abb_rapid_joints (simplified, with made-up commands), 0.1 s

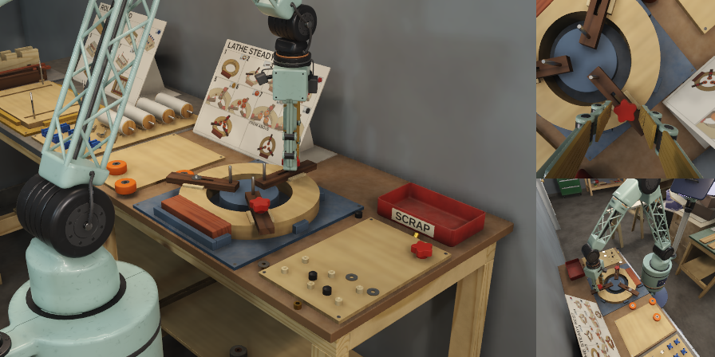R joints 87 22 117 0 41 53, 65 -629 92, 0 0 -100, 65 -76 0, 58. Torso joints 10. Camera -1154 538 827, 67 -60 -43, -67 -74 -1
MoveAbsJ [86.8,22.0,116.9,0.0,40.9,52.8], v10, fine, tool0;
g_MoveTo 58.3;
Set_torso [10.0];

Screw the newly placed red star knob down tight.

MoveAbsJ [86.8,22.0,116.9,0.1,40.9,32.6], v10, fine, tool0;
